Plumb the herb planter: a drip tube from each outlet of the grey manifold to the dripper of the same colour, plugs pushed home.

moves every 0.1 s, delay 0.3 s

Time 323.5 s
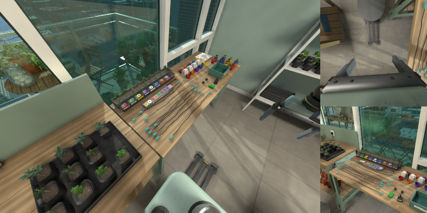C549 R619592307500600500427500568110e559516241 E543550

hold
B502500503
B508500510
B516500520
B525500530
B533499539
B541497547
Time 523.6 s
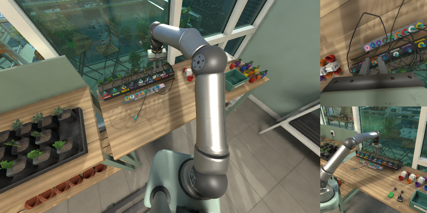C555 R495614409499600502401500487023e537546328 E511556

R468507441479511501500
R467508442479512502500
R468512443480512503500e501502501
R470517445480511504500e504504504
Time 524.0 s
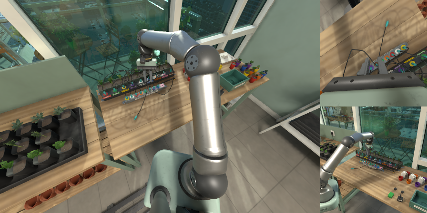C555 R480617384499596472400500505023e531545326 E511556

R473526452480511505500e504509509
R477536459481511505500e504517515
R484546471482511505500
R490551482484510506500
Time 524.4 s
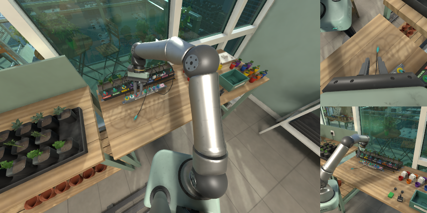C555 R466621359488583446402500522023e531545326 E511556

R495550491487508505500
R498543496491506503500
R499529499496503502500
R500516500
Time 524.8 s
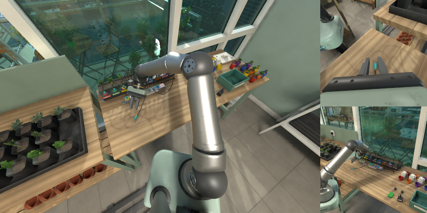C555 R458640345472564429407500537023e532555335 E511556

R500507500
hold
hold
hold
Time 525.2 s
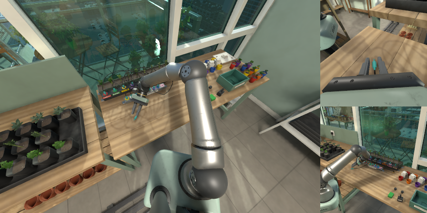C555 R458653344466557426409500542023e533565341 E511556

R500505500
R500511500
R500515500
R500515500
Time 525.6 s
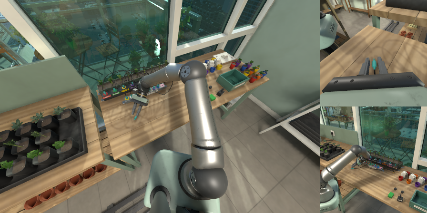C555 R458654344466558426409500542023e533566341 E511556

R500511500
R500507500
hold
hold
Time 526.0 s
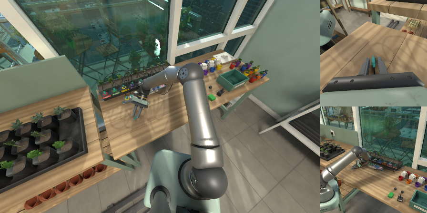C555 R458660344466557426409500542023e532569343 E511556

R500500500500500500477
hold
hold
hold
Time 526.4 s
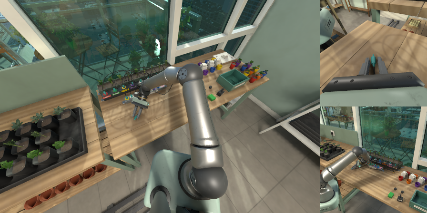C555 R458661344466558426409500542023e532571343 E511556

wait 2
R501494501
R501486502501499499500
R501471503505496498500
R501458505509492497500
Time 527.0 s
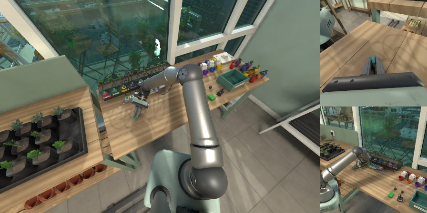C555 R458661344466557426409500542013e532571343 E511556

R502449508513489496500e493463477
R504445512516486495500e491462474
R509446519519484495500e491465473
R515450526520483496500
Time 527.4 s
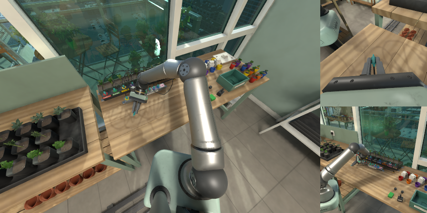C555 R458647346474566429406499534013e531561338 E511556

R522460536521483497500
R529469544523482499500
R533479549523481501500
R536486553524481502500
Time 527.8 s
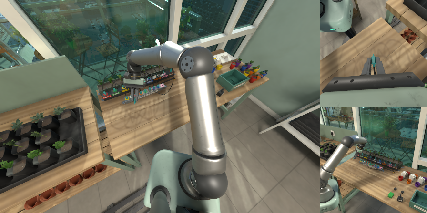C555 R464624356494585448400499510013e527546327 E511556

R538490554524481504500
R539491553524481506500
R539494552523483507500e531490490
R538498551522486508500
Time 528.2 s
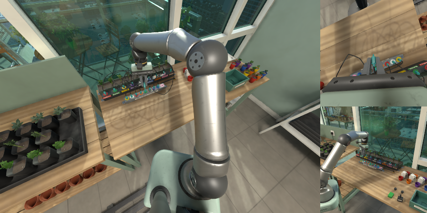C555 R479615378503598482402499481013e531539320 E511556

R536507549521490509500
R532518544521494510500
R525535534521498511500
R517547524519500511500
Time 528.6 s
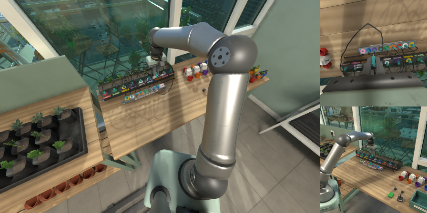C555 R496613401493598516410500457013e543534316 E511556

R508553514516500509500
R502554507512500507500
R499547503507501505500
R498538502503501502500
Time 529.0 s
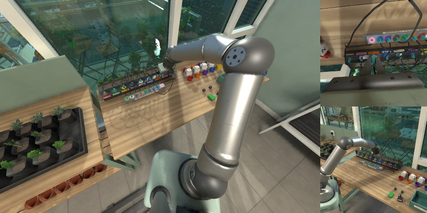C555 R506629415478587543411500454013e554536317 E511556

R498524501
R499512500
R500505499
hold
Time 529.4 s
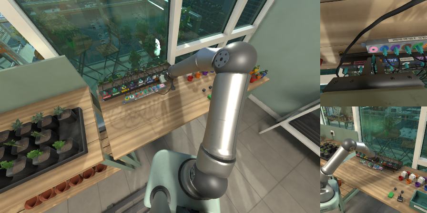C555 R506647417474582552411500454013e552541323 E511556

hold
hold
R500503500
R499505500
R499507501
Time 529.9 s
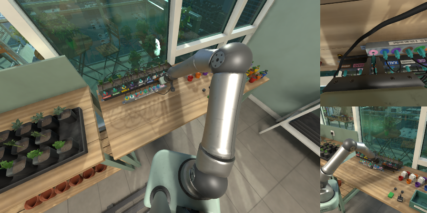C555 R506649417474582552411500454013e551542324 E511556

R500508500
R501511499499500500500
R501515498497500499500
R501520497495500498500
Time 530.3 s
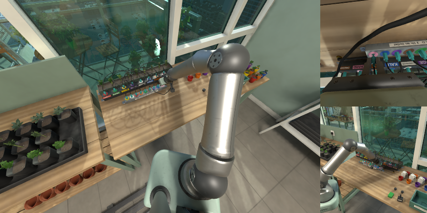C555 R506652417474582552411500454013e550543325 E511556

R501524496495500497500
R501524496495500498500
R501518496
R501509498497500500500
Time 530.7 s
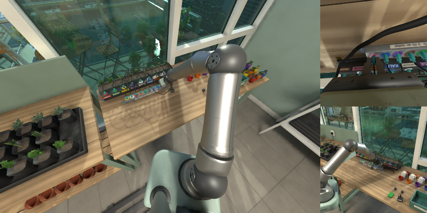C555 R506654418474582551411501454013e549544327 E511556

R500499499500500501500
R500497500
R500497500500500500500
hold
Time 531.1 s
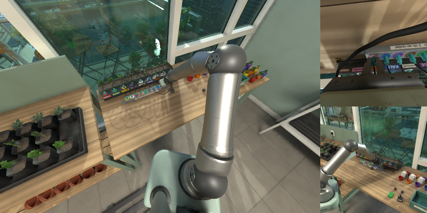C555 R506654417473581552411500454013e549544327 E511556

hold
R500500500500500500500
hold
hold
hold
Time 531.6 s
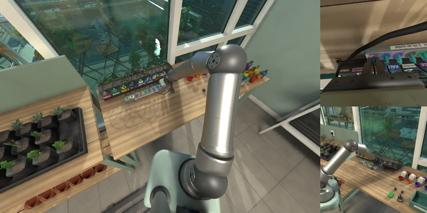C555 R506654417474582551411500454013e550544327 E511556

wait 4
R500500500500500500510
hold
hold
hold
R501499499
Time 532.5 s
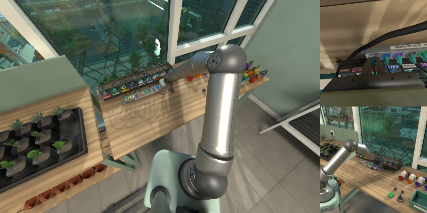C555 R506654417474582551411500454024e550545327 E511556

R502493496
R504485492501500500537
R508474484
R511464476
R516457471
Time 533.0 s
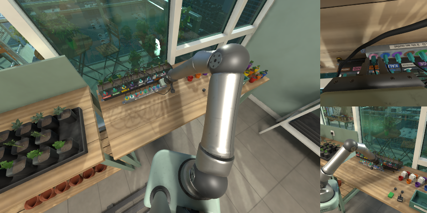C555 R507652416474582551411500454023e550543326 E511556

R517455468
R518454466
R518457466
R516463469
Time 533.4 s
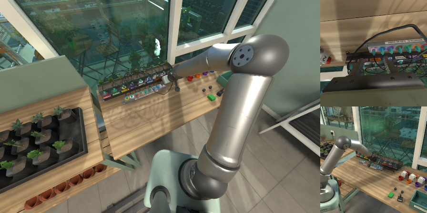C555 R512635405474581552411501455060e556533312 E511556

R512471475
R508481484
R504491492
R501497497
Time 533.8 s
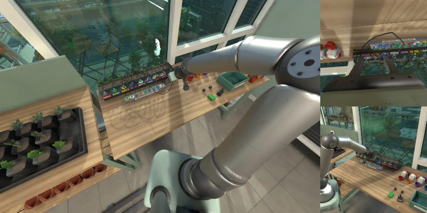C555 R519617390474581552411501455060e563522291 E511556

hold
hold
hold
hold
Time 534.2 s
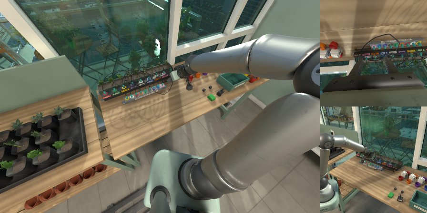C555 R521614387474581552411500454060e564520284 E511556

hold
hold
hold
hold
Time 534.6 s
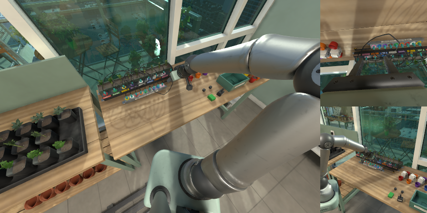C555 R521614387474581552411500454060e564520284 E511556

hold
hold
hold
hold
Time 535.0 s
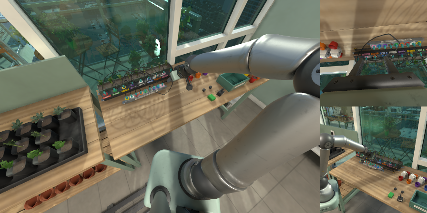C555 R521614387474581552411500454060e564520284 E511556

done
